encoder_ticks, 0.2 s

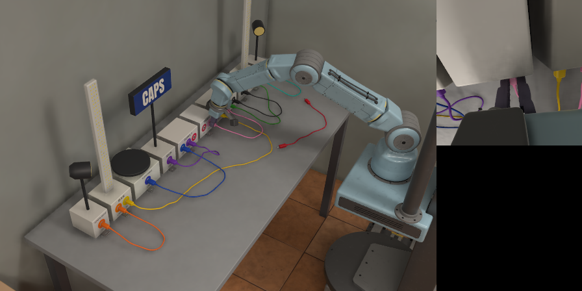R joints -23 54 -14 72 -2 48 -4, 720 176 49, 25 1 -97, 0 -100 -1, 12. Torso joints 464. Base. Camera -159 1543 1286, 41 -65 -64, -84 -54 1
1787,2661,1894,2862,2029,2598,2003,12,464,0,0,2048

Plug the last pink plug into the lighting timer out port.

1787,2660,1894,2865,2029,2597,2003,27,465,0,0,2048
